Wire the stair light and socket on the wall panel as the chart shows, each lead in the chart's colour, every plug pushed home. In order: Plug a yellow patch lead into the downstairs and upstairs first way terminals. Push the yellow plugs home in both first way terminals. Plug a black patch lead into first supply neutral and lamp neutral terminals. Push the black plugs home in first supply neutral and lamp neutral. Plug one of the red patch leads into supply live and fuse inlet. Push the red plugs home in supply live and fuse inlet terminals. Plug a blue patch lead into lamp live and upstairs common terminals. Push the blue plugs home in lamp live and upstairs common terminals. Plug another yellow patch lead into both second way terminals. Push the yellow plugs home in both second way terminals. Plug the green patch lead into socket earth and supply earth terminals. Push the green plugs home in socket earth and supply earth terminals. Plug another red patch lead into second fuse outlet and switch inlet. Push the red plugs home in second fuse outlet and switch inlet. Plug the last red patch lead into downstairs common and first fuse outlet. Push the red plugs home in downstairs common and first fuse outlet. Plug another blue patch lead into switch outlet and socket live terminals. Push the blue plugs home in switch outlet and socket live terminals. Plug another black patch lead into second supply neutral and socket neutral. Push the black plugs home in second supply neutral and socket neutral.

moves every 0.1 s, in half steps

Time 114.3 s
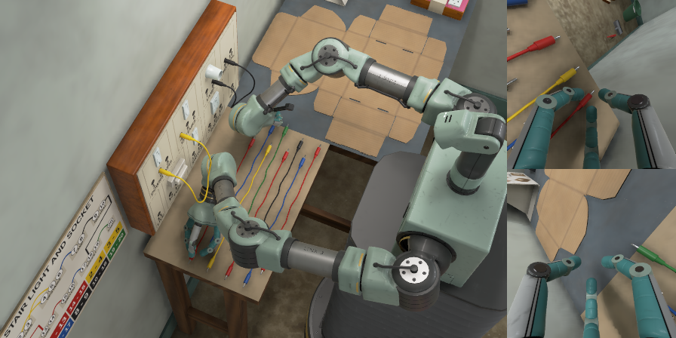C560 R509901530529569566472572437037t500474646i522513647m477513647e547821511 L457905417472570434472428436025t500521646i518489646m483490647e496838393

L491518501499500502500t500498500i498501500m502501500
L494516498t500496499i495503498m506503498
L499516497t500492497i490506495m511506495
L501512498t500499500i499501500m501501500
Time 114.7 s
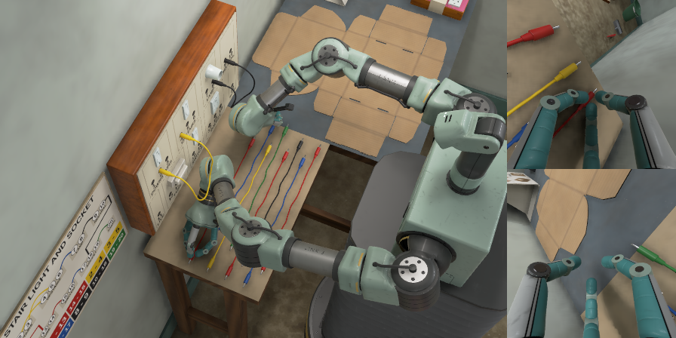C560 R509901530529569566472572437037t500474646i522513647m477513647e547821511 L456909417472569434473428436008t500513644i511495643m491495643e498842395

L503510499t500503502i504497503m494497503
Li506495504m492494504
Li505496503m493495503
Li505495503m494494503
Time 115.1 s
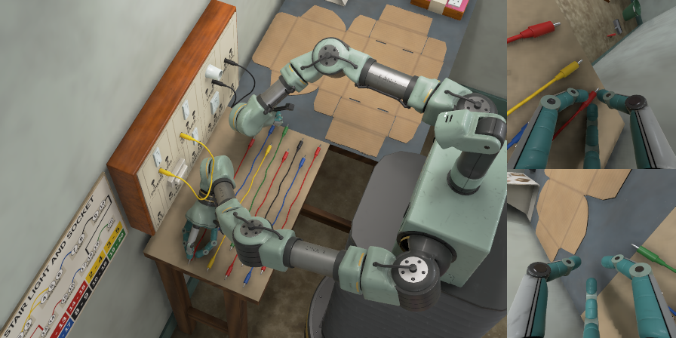C560 R509901530529569566472572437037t500474646i522513647m477513647e547821511 L455910417471569434473428436016t500518647i514494645m486494646e499843396

Lt500501500i505494503m494494503
Li505494503m494493503
Lt500496500i491504499m509503499
Lt500495500i485507491m515507491
hold
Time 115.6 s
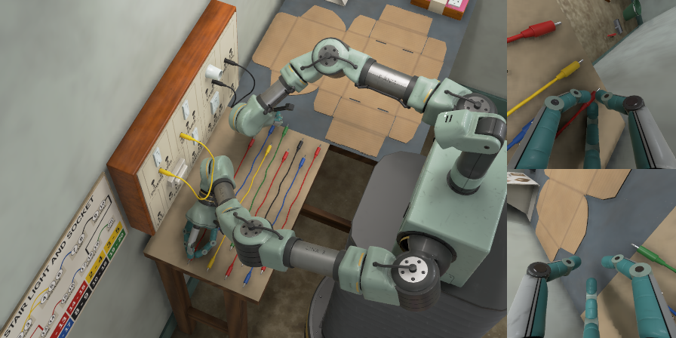C560 R509901530529569566472572437037t500474646i522513647m477513647e547821511 L456910417471569434473428436008t500514647i510498644m489497644e499843396

Li489502493m511502493
Li491499496m509499496
hold
Lt500499500
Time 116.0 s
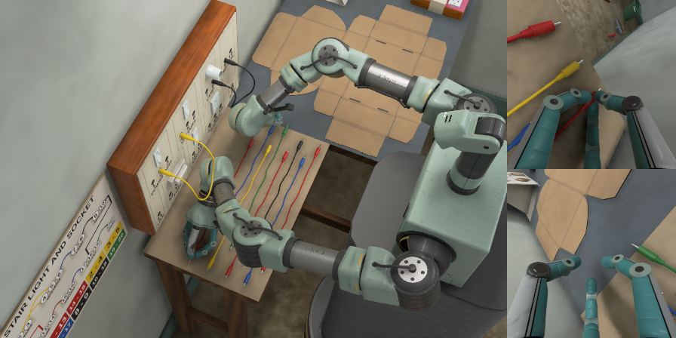C560 R509901530529569566472572437037t500474646i522513647m477513647e547821512 L456910417471569434473428436007t500513647i510497644m489497644e499843395

hold
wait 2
L503488499
L504480501
L501472503502504501500
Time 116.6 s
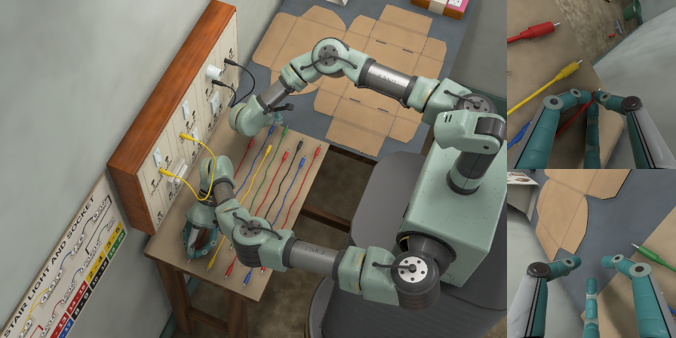C560 R509901530529569566472572437037t500474646i522513647m477513647e547821511 L455909417472569434473428436007t500513647i510497644m489497644e498842395

L501470503505510504500
R500496494 L497472503508518507500
R498496488 L494480504511526511500
R494498478 L490486505514532514500
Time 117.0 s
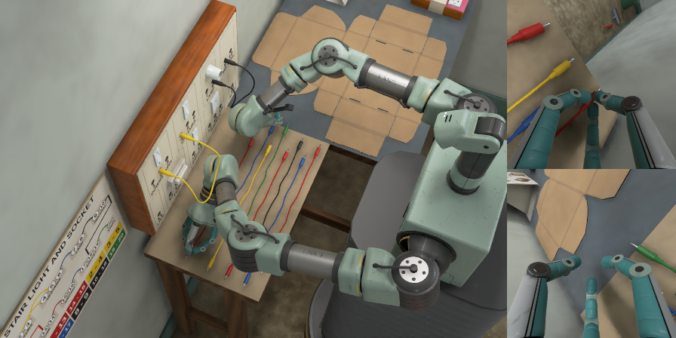C560 R508901529529569566472572437037t500474646i522513647m477513647e547821511 L454905418462571440469429436007t500513647i510497644m489497644e495839390

R489500468 L488488504516536515500
R483500455 L489488506516538515500
R478500446 L493488508516538515500
R476500441 L496486511516536515500
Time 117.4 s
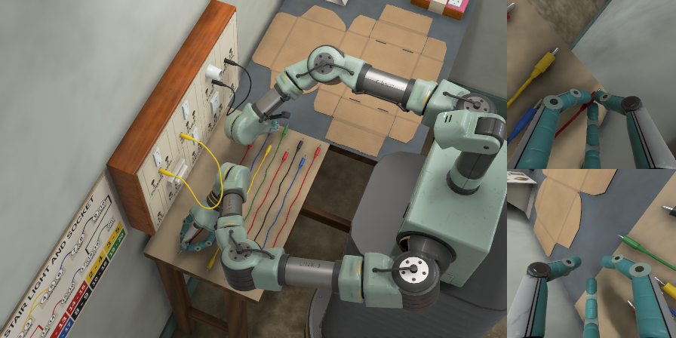C560 R505901522529569566472572437037t500474646i522513647m477513647e544823505 L451904420444571458461432438007t500513647i510497644m489497644e493838379

R476502441 L497486512516536515500
R478502442499500502500 L500484515516538515500
R478502442 L504482517516538515500
R478502442 L508480518516536515500
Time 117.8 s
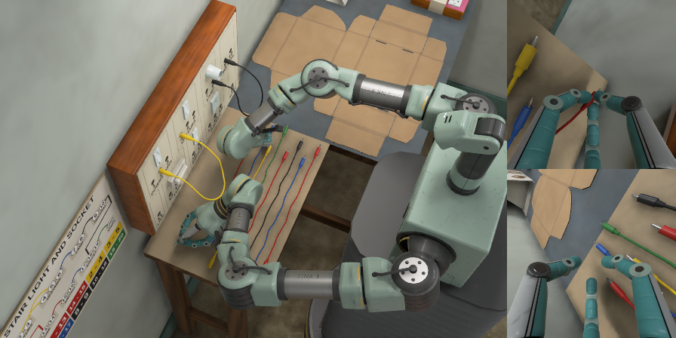C560 R500902512529569566472572437037t500474646i522513647m477513647e540825496 L450901424430568480453434441007t500513647i510497644m489497644e491839369

R479502444 L509480516514534514500
R482500454 L509484514511528511500
R486500464 L506486511508520507500
R492498477 L506490507505512504500
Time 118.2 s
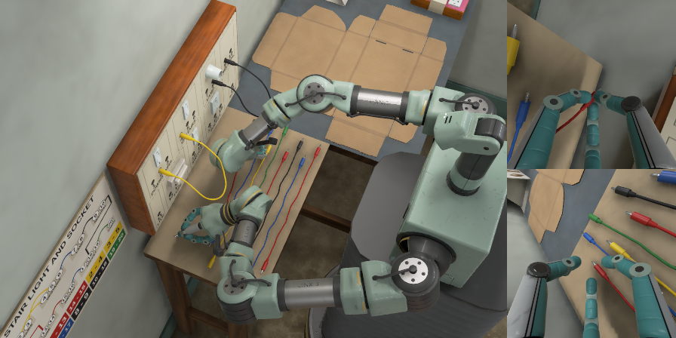C560 R496903502529569566472572437037t500474646i522513647m477513647e537828487 L451898427423564498447435446007t500513647i510497644m489497644e491839361

R498498488
L504496501501502503500
hold
hold
